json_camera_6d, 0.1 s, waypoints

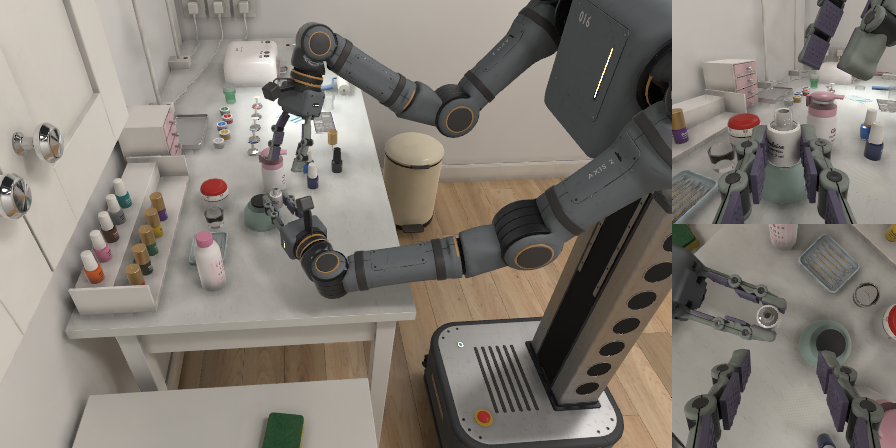R -100 -133 1005, -27 90 34, -74 -42 52, 56. L -118 -45 1008, -49 -58 65, 87 -32 37, 24. Camera 746, 1 -75 -66
{"right": {"position": [-0.100, -0.133, 1.005], "rotation": [-0.610, 0.116, -0.784, -0.744, -0.424, 0.516], "gripper": 0.056}, "left": {"position": [-0.118, -0.045, 1.008], "rotation": [0.004, -0.749, -0.663, 0.873, -0.320, 0.367], "gripper": 0.024}}

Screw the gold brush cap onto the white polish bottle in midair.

{"right": {"position": [-0.089, -0.154, 1.044], "rotation": [-0.782, -0.033, -0.622, -0.523, -0.508, 0.684], "gripper": 0.056}, "left": {"position": [-0.118, -0.045, 1.008], "rotation": [0.005, -0.749, -0.663, 0.874, -0.320, 0.367], "gripper": 0.000}}
